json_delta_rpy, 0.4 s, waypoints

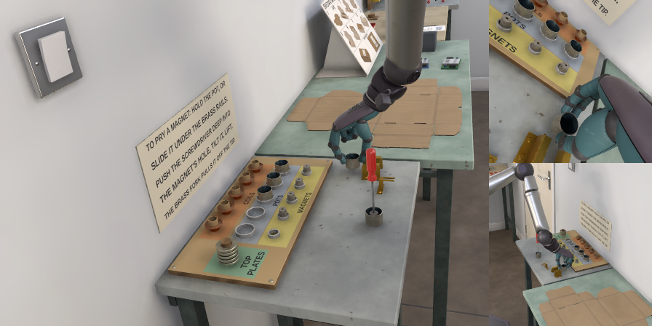R 543 -214 27, 0 0 -100, 100 10 0, 26, tips 15 24 124, 24 64 126, 6 67 125, -10 41 58, -21 40 53. Base. Camera 242 772 554, 46 -77 -44, -88 -44 -15

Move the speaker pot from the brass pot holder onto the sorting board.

{"arm": {"position": {"x": 35.0, "y": 60.1, "z": 39.5}, "rotation": {"roll": 0.0, "pitch": -0.1, "yaw": 0.0}, "grip": 0.12, "thumb": {"thumb_x": 1.1, "thumb_y": 10.5, "thumb_z": -1.9}, "index": {"index_x": -1.1, "index_y": -6.6, "index_z": -1.9}, "middle": {"middle_x": -0.1, "middle_y": -3.2, "middle_z": -1.0}, "ring": {"ring_x": 0.0, "ring_y": 0.8, "ring_z": -2.1}, "little": {"little_x": 0.1, "little_y": 0.9, "little_z": -1.1}}, "base": {"forward": 0.2, "left": 0.0, "turn_left": 0.0}}
